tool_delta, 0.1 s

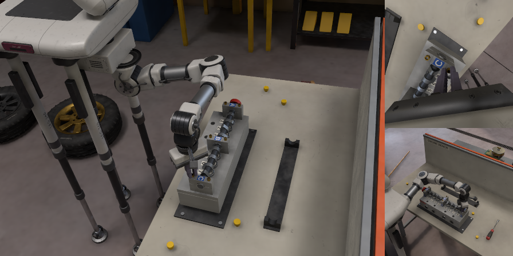R -108 981 844, 0 100 1, -90 0 -44, 9. Base. Camera 1997, -7 68 73, 99 11 0

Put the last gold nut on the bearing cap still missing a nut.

R501499502499501551515 B500500500
